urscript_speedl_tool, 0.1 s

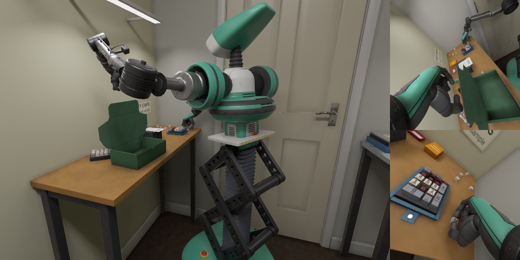R -53 387 1465, 0 100 0, -90 0 43, 3, tips 18 33 106, 19 59 108, 7 43 70, -10 40 62, -21 40 56. L -338 66 929, -1 100 1, -20 1 -98, 16, tips 17 -25 107, 17 -69 108, 7 -43 74, -10 -40 66, -21 -39 60. Base. Camera 392, 0 26 97, 100 0 0

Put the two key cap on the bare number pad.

speedl(in_tool([0.000, 0.000, -0.039, 0.00, 0.00, 0.04]), a=5) # right
rq_move(255) # right
set_thumb([0.000, 0.000, 0.000]) # right
set_index([0.000, 0.000, 0.000]) # right
set_middle([0.000, 0.000, -0.009]) # right
set_ring([0.000, 0.000, -0.018]) # right
set_little([0.000, 0.000, 0.000]) # right
speedl(in_tool([0.000, 0.000, 0.000, 0.00, 0.00, 0.00]), a=5) # left
rq_move(212) # left
set_thumb([0.000, 0.000, 0.000]) # left
set_index([0.000, 0.000, 0.000]) # left
set_middle([0.000, 0.000, 0.000]) # left
set_ring([0.000, 0.000, 0.000]) # left
set_little([0.000, 0.000, 0.000]) # left
set_base([0.000, 0.000, 0.00])
